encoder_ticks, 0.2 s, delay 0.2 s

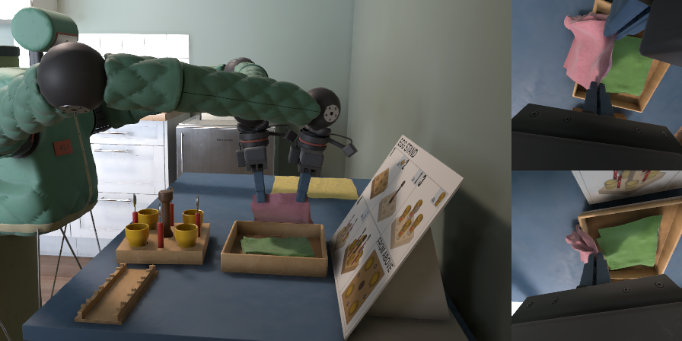R joints 112 35 -114 83 -60 85 31, 865 -194 119, -18 9 -98, 19 -97 -12, 3. L joints 107 7 -100 87 99 -80 90, 775 -210 114, 14 -1 -99, 20 -98 4, 3. Torso joints 462. Base. Camera 994 -1276 419, -21 95 -22, 98 22 2
3327,2446,748,2998,1362,3018,2395,3,3260,2129,907,3038,3172,1134,3074,3,462,0,0,2048

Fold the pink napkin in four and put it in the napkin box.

3301,2478,758,2990,1370,3004,2355,0,3243,2095,902,3006,3162,1143,3077,5,462,0,0,2048
